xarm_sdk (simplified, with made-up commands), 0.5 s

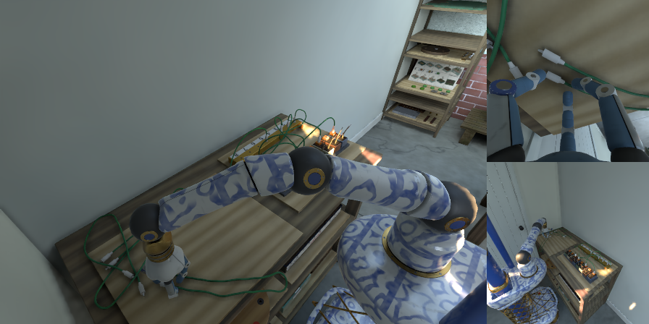R 471 487 876, 1 0 -100, -86 -51 -1, 36, tips 0 -47 146, 13 8 147, -13 8 147. Base. Camera 99 584 1537, 55 -55 -63, -72 -69 -3
arm.set_servo_cartesian([471.1, 486.5, 876.1, -179.3, -0.3, -59.3])
arm.set_gripper_position(213)
arm.move_thumb(0.0, -46.7, 146.4)
arm.move_index(13.4, 7.6, 146.8)
arm.move_middle(-13.3, 7.7, 146.8)
base.move(0.0, 0.0, 0.0)

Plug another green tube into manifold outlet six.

arm.set_servo_cartesian([473.5, 488.3, 869.4, -179.0, -0.2, -58.6])
arm.set_gripper_position(214)
arm.move_thumb(0.0, -46.9, 146.4)
arm.move_index(12.9, 7.9, 146.4)
arm.move_middle(-13.2, 7.5, 146.8)
